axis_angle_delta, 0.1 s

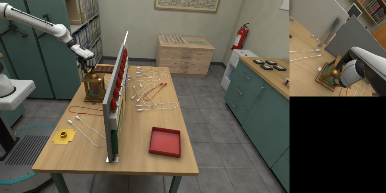R 644 114 193, 1 -9 -100, 100 -2 1, 10, tips 20 43 177, 22 88 178, 9 63 99, -14 58 89, -31 57 79. Base. Camera 993 -990 753, 5 82 -57, 100 -2 6

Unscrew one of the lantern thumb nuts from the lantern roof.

position: 0.0 0.0 0.0; gripper: 0.0; thumb: -0.1 1.3 -0.2; index: 0.2 -1.2 -0.2; middle: 0.0 0.0 0.0; ring: 0.0 0.0 0.0; little: 0.0 0.0 0.0
base: 0.0 0.0 0.0
